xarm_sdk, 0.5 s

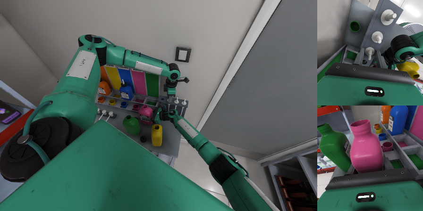R 456 374 88, -27 91 -30, 96 28 -1, 62. L 597 264 195, 0 0 -100, -85 -53 0, 36. Base. Camera 121 45 737, 54 35 -76, 55 -84 0
right.set_servo_cartesian([455.5, 374.1, 88.2, -178.6, -72.4, 105.0])
right.set_gripper_position(479)
left.set_servo_cartesian([596.7, 263.8, 194.6, -180.0, -0.1, -57.8])
left.set_gripper_position(276)
base.move(0.0, 0.0, 0.0)

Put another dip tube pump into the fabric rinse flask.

right.set_servo_cartesian([455.5, 374.1, 88.2, -178.7, -72.4, 105.1])
right.set_gripper_position(444)
left.set_servo_cartesian([597.0, 264.2, 192.4, -179.9, -0.2, -57.8])
left.set_gripper_position(67)
